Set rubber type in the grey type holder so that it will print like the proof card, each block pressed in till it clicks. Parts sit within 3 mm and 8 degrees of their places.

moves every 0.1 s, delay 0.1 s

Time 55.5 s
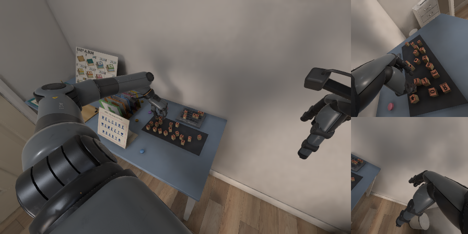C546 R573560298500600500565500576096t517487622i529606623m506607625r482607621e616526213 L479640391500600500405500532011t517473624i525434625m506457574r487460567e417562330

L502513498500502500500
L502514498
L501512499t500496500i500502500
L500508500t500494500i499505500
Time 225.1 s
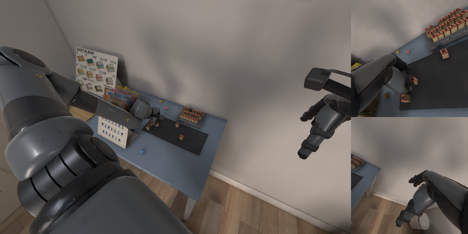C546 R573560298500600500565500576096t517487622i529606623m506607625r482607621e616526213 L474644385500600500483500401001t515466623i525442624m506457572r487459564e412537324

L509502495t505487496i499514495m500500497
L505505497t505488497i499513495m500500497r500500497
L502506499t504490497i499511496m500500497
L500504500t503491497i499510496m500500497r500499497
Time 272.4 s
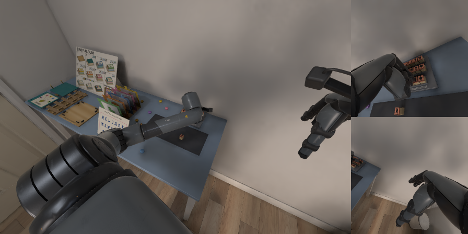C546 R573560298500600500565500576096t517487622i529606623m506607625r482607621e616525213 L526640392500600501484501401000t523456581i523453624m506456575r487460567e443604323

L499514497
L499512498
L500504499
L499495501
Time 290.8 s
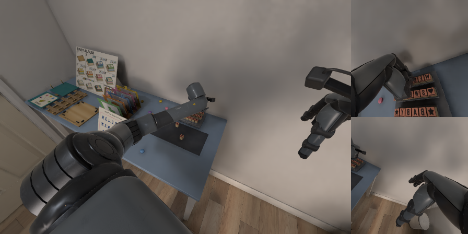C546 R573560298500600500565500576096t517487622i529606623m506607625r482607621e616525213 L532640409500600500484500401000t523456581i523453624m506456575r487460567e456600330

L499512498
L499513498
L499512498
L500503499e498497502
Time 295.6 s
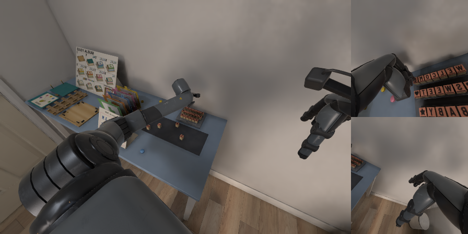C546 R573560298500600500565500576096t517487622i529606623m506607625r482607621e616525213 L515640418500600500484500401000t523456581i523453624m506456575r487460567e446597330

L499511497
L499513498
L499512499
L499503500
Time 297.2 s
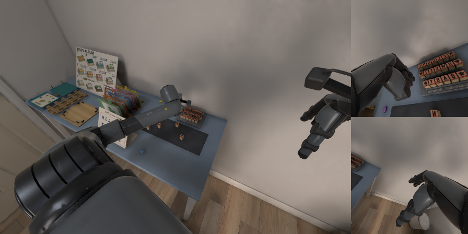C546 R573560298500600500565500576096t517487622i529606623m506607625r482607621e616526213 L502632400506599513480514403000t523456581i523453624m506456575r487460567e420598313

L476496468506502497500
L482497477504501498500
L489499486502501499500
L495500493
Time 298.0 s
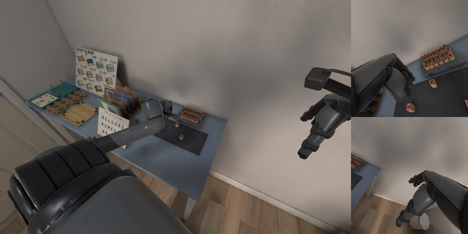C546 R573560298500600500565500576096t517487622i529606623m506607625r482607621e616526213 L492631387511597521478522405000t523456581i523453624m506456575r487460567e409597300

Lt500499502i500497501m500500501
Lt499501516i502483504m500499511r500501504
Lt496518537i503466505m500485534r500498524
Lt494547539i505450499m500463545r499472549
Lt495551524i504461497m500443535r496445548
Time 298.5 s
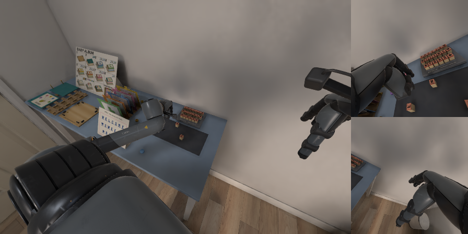C546 R573560298500600500565500576096t517487622i529606623m506607625r482607621e616526213 L492631387510597520478522405024t520473617i526422629m506443610r487457595e409597300

Lt497539505i503474495m500458515r495437526
Li501486496m500475502r497465506
Lt500507498m500488499r499484498
Lr499493499
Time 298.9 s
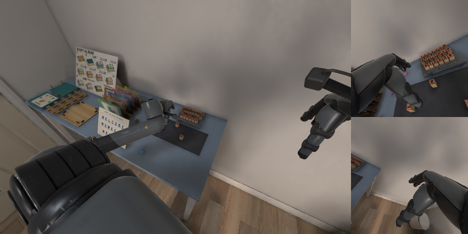C546 R573560298500600500565500576096t517487622i529606623m506607625r482607621e616526213 L492631387510597521478522405096t517512622i529398625m506397625r483399622e409597300

hold
hold
Lm500499500
hold
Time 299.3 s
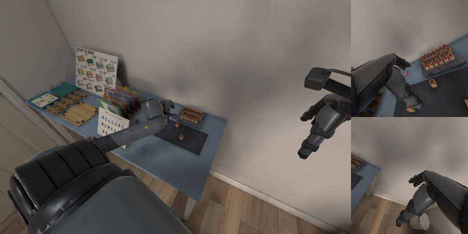C546 R573560298500600500565500576096t517487622i529606623m506607625r482607621e616526213 L492631387510597521478522405096t517513622i529397625m506393624r482394621e409597300

hold
hold
hold
hold
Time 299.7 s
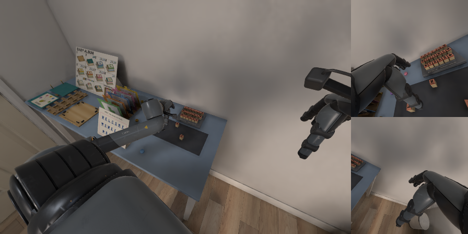C546 R573560298500600500565500576096t517487622i529606623m506607625r482607621e616526213 L492631387510597521478522405096t517513622i529397625m506393624r482394621e409597300

hold
hold
hold
hold
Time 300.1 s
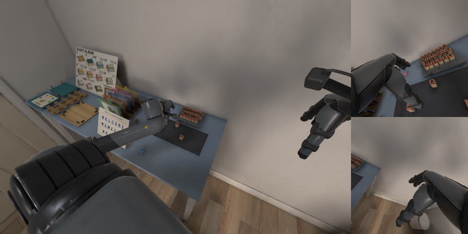C546 R573560298500600500565500576096t517487622i529606623m506607625r482607621e616526213 L492631387510597521478522405096t517513622i529397625m506393624r482394621e409597300

done
